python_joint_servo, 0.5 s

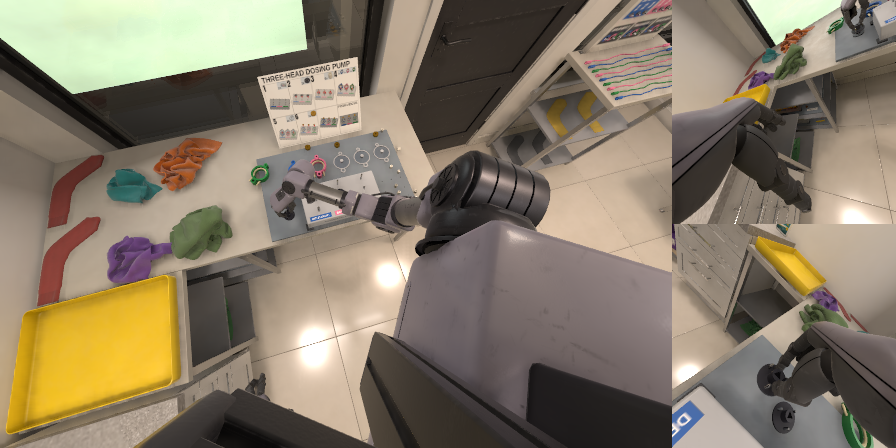R joints 6 15 84 44 -67 -55, 472 -294 887, 0 -1 -100, 67 74 0, 3, tips 15 32 124, 21 58 126, 5 44 64, -12 42 56, -27 39 52. L joints -39 3 143 13 -69 -19, 250 240 1022, 0 0 -100, -94 34 0, 96, tips 15 12 123, 26 -105 124, 5 -106 125, -16 -106 122, -40 -102 103. Torso joints 647. Base. Camera 177 -49 1732, 10 -30 -95, -94 -33 0
right.servo_j([0.106, 0.255, 1.464, 0.767, -1.168, -0.967])
right.gripper.move(0.003)
right.move_thumb(0.015, 0.032, 0.124)
right.move_index(0.021, 0.058, 0.126)
right.move_middle(0.005, 0.044, 0.064)
right.move_ring(-0.012, 0.042, 0.056)
right.move_little(-0.027, 0.039, 0.052)
left.servo_j([-0.687, 0.044, 2.501, 0.233, -1.201, -0.326])
left.gripper.move(0.096)
left.move_thumb(0.015, 0.012, 0.123)
left.move_index(0.026, -0.105, 0.124)
left.move_middle(0.005, -0.106, 0.125)
left.move_ring(-0.016, -0.106, 0.122)
left.move_little(-0.040, -0.102, 0.103)
torso.move(0.647)
base.move(0.000, 0.000, 0.000)

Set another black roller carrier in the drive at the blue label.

right.servo_j([-0.189, 0.461, 1.743, 0.735, -0.948, -0.483])
right.gripper.move(0.000)
right.move_thumb(0.017, 0.042, 0.122)
right.move_index(0.020, 0.048, 0.122)
right.move_little(-0.027, 0.039, 0.051)
left.servo_j([-0.687, 0.043, 2.501, 0.231, -1.201, -0.328])
